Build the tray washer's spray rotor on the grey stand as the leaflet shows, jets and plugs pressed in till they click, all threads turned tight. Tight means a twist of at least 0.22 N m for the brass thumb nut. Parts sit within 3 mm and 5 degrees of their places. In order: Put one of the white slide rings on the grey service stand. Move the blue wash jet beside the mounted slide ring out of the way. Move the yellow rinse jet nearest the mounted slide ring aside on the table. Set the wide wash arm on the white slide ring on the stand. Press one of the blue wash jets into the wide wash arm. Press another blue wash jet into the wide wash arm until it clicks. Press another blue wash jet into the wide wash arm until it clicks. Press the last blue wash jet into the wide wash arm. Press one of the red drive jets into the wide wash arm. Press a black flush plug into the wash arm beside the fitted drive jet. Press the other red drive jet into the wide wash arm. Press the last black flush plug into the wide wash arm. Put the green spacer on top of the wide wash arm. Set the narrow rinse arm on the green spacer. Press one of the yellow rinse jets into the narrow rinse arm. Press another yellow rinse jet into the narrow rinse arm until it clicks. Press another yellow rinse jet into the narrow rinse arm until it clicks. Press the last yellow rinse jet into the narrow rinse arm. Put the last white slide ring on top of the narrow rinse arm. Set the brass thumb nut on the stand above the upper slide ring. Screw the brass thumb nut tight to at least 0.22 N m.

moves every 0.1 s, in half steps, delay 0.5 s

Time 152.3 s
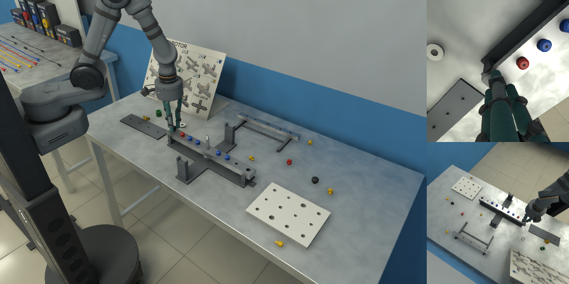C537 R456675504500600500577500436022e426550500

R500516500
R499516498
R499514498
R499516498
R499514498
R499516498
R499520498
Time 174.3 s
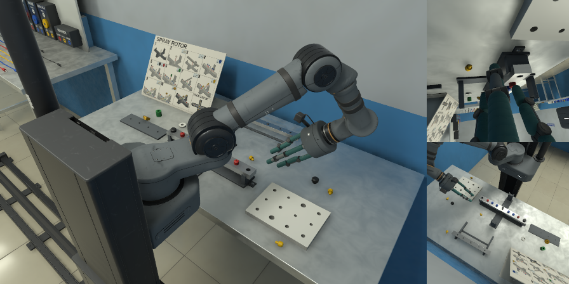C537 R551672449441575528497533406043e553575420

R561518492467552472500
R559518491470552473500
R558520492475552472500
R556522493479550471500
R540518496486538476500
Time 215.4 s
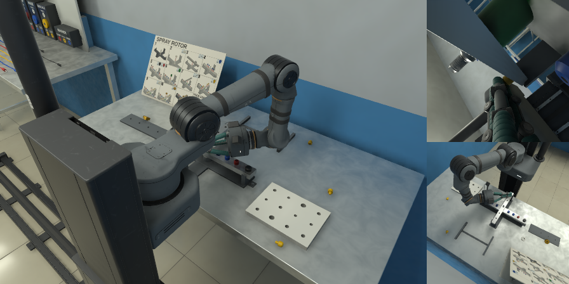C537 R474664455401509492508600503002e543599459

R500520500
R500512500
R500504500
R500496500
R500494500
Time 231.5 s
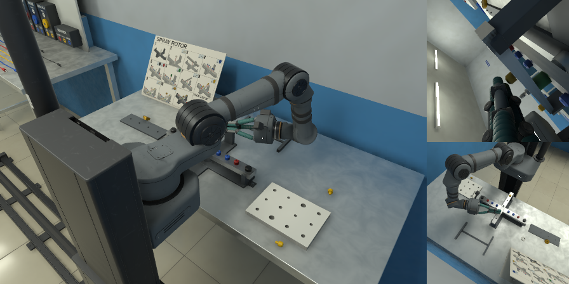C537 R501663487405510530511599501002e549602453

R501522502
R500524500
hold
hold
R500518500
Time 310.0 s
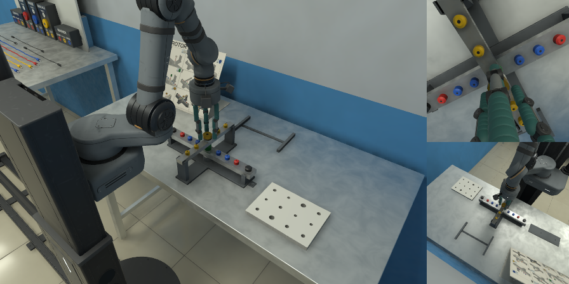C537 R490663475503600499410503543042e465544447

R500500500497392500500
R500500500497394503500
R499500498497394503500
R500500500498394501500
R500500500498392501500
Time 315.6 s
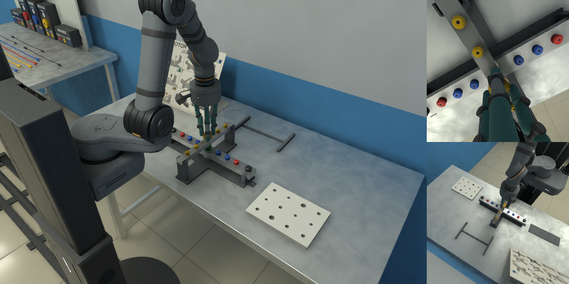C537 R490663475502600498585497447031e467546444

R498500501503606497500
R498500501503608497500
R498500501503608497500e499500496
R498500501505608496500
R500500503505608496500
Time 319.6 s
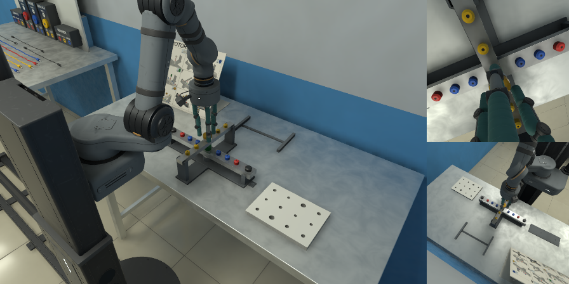C537 R490663475503600499597497477042e467546444

R500500500497396500500
R500500500497396503500
R500500500497404503500
R500500500498442501500
R500500500500480500500
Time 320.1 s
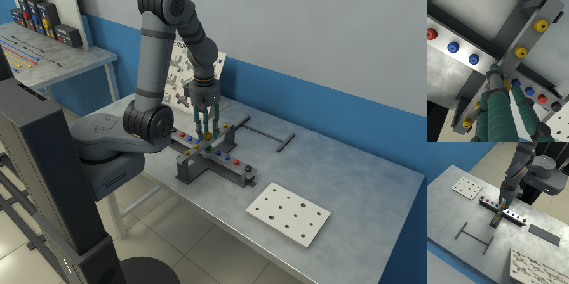C537 R490663475503600499567499574042e467546443

hold
R500500500500500500478
hold
hold
hold
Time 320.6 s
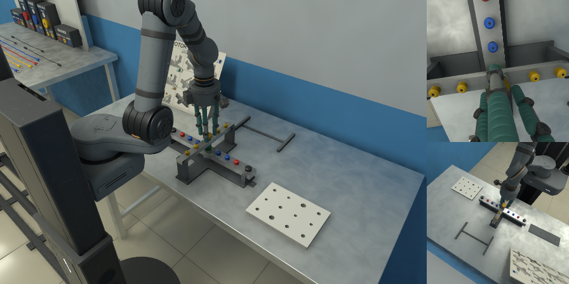C537 R490663475502600499507501600042e467546443

hold
hold
hold
hold
hold
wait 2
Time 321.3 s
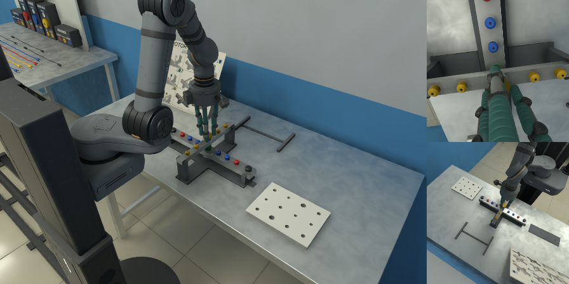C537 R490663475502600499507501600033e467546443

hold
R498500501500508500500
R498500501502542499500e501504494
R498500501502580499500
R498500501503596497500
R498500501503598497500
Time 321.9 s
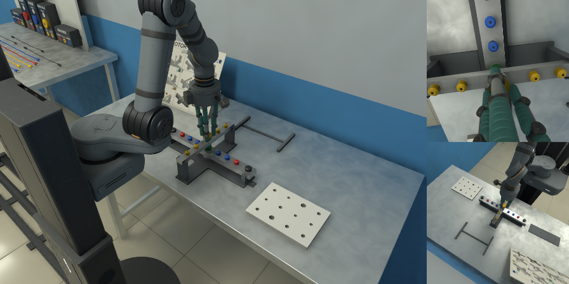C537 R490663475502600499507501600031e467546443

R498500501503598497500
R498500501503598497500
R498500501503598497500
R500500503503598497500
R500500503503600497500
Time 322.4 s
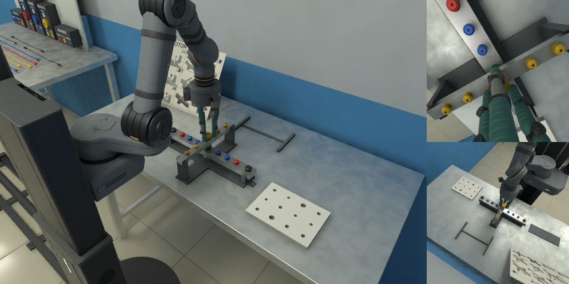C537 R490663475502600498561500579031e467546443

R500500503505598496500
R501500502505598496500
R501500502504598499500
R501500502504598499500
R500500500505600496500e497500493
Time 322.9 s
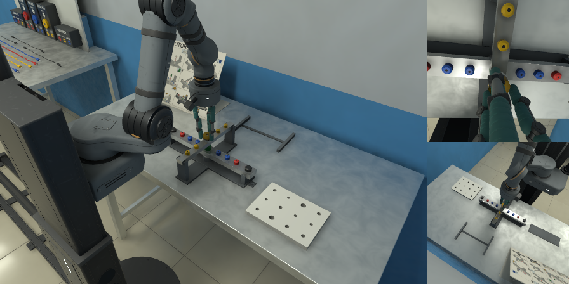C537 R490664475502600498600498507031e467546444

R500500500505600496500
R500500500503592497500
R500500500502556499500
R500500500502520499500
hold
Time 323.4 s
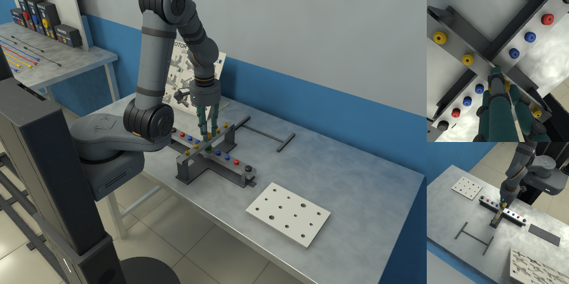C537 R490664475502600498565497424031e467546445

hold
R500498500502506499500
R500498500502514499500
R500498500502518499500
R500498500502518499500
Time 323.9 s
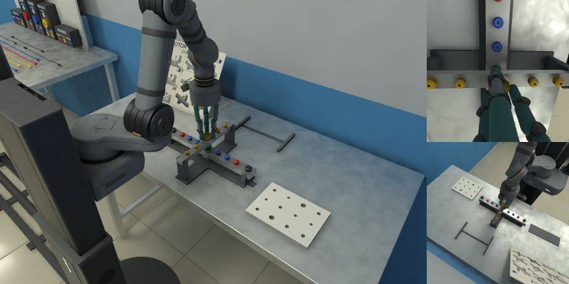C537 R490664475502600499506498400031e467546444

R500498500500518497500
R500498500500518497500
R500500500502520499500
R500500500502520499500
R500500500502516499500
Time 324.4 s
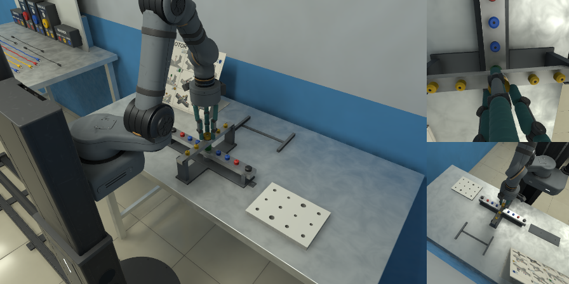C537 R490664475502600499498499400031e467546444

R500500500500510497500
R500500500500498500500
hold
hold
hold
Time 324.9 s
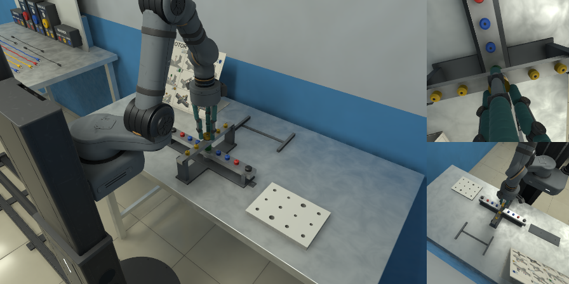C537 R490664475502600499482499402031e467546444

hold
R500500500500508500500
R500500500500516500500
R500500500500522500500
R500500500500524500500
R500500500500518500500
hold
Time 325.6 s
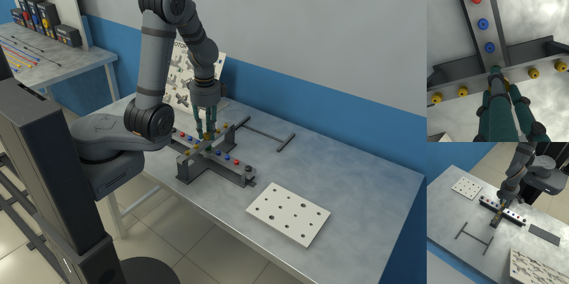C537 R490664475502600499480499402031e467545444

hold
R500500500500514500500
R500500500500522500500
R500500500500518500500
hold
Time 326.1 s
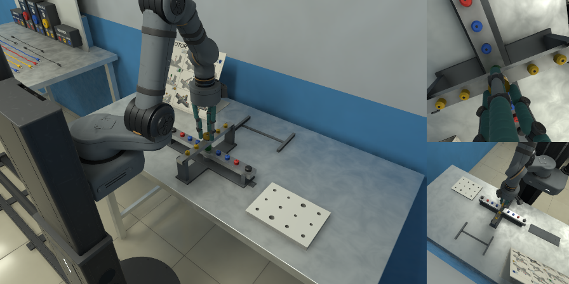C537 R490664475502600499467499405031e467545445

hold
R499500498500506500512
hold
hold
R501500502
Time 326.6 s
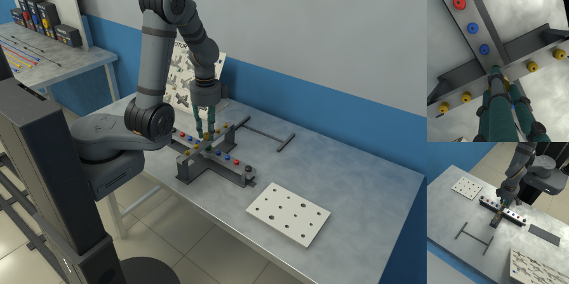C537 R490664475502600499460499408031e467545445

R501500502
hold
R500494500
R500486500
R497468497502498499527
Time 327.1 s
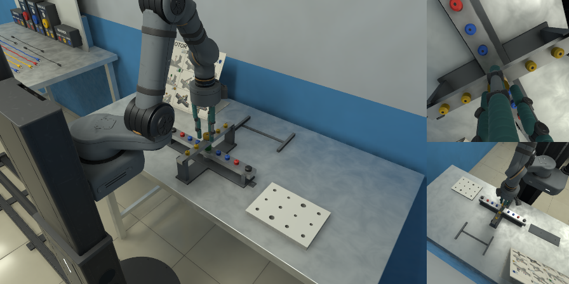C537 R490664475501600499457499410042e467545445

R492444491
R483426483
R476418473
R476428473
R481448479
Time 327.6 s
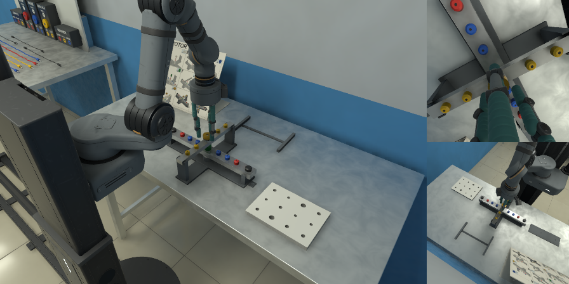C537 R490661475502600499457500410043e465544442

R488472489
hold
hold
hold
hold
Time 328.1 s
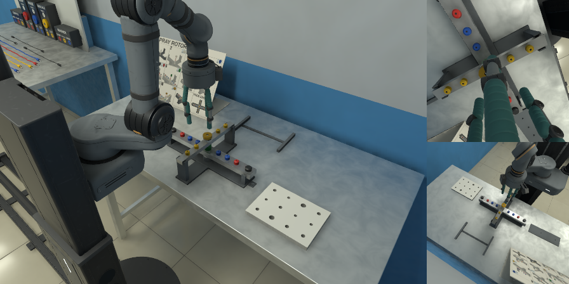C537 R486644470503600500458501409070e455541428

hold
hold
hold
hold
hold
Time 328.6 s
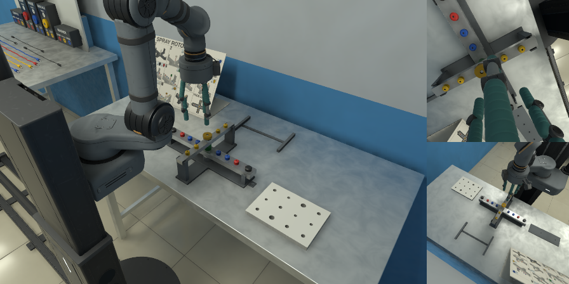C537 R484640469502600499458500409070e453541425

hold
hold
hold
hold
hold
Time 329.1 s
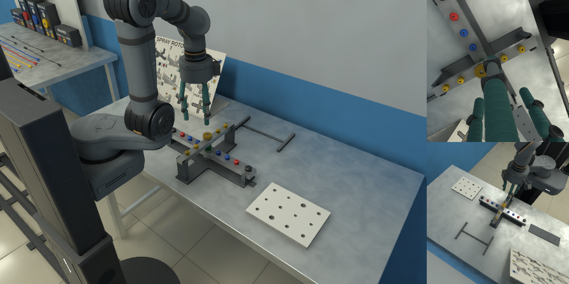C537 R484640469502600499458500409070e453541425

hold
hold
hold
hold
hold
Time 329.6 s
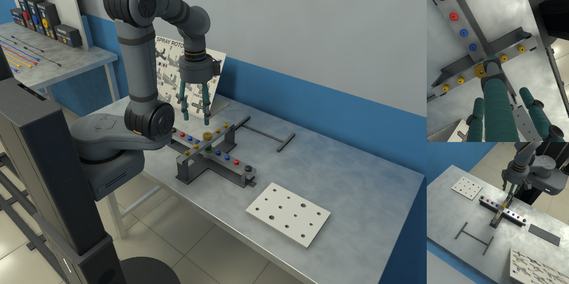C537 R484640469502600499458500409070e453541425

done
